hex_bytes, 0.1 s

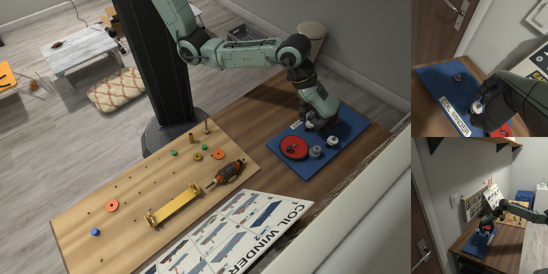R 322 608 442, 0 100 0, 81 0 -59, 35, tips 19 29 149, 31 83 149, 8 82 150, -14 50 71. Base. Camera 673, -4 84 54, 100 5 0

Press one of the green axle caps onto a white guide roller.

7F87F579080080080EAF38008008008008008008008008007FC7FE815800800800
